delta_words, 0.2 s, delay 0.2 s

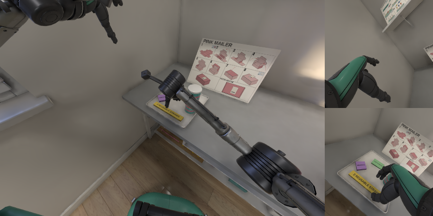R 28 364 384, -16 98 13, 47 -4 88, 49, tips 15 14 124, 23 78 125, 6 79 125, -10 40 66, -21 39 60. L -150 58 439, 11 71 70, -11 71 -70, 96, tips 15 12 123, 24 -106 124, 6 -106 125, -10 -40 66, -22 -39 60. Base. Head 10 38. Camera 1264, -2 73 68, 100 3 0

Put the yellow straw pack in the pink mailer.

R left 10 down 43 away 33 tipnear 1 cw 11 tipleft 2 close 1t500501500i500500500m500499500r500500500l500500499 L right 0 tipaway 0t500500500i499501500m500500500r500500500l500500500 B500500500
